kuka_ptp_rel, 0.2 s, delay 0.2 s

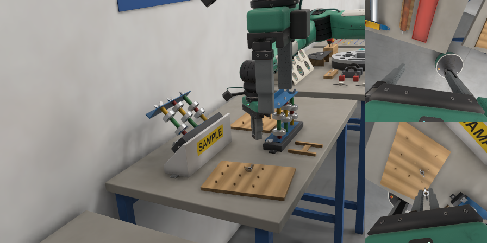R joints 91 20 -105 90 -89 75 29, 602 -37 132, 0 0 -100, 65 -76 0, 15. L joints 24 111 -5 103 113 -104 11, 392 579 453, 0 0 -100, 0 -100 0, 110. Torso joints 722. Base. Camera 264 1134 611, 43 -84 -32, -90 -43 -10

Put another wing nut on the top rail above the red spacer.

R: PTP_REL {A1 2.20, A2 5.53, A3 0.30, A4 2.92, A5 1.25, A6 1.47, A7 -23.84}
R: GRIP(0.0)
